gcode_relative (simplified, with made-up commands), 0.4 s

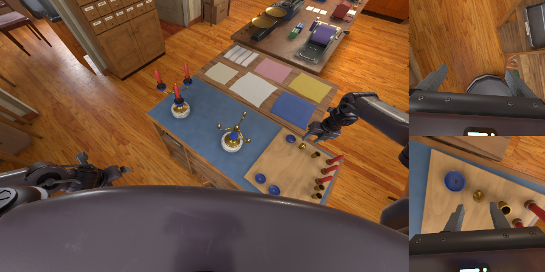R 513 -513 866, 1 1 -100, -22 -98 -1, 48. L 233 392 923, 25 18 -95, 57 -82 -1, 110. Base. Camera 120 4 1540, 48 4 -88, 8 -100 0

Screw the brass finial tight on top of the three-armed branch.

T1 G91 G1 X-0.7 Y-3.6 Z-21.2 A-0.3 B0.3 C-0.6 S47.7
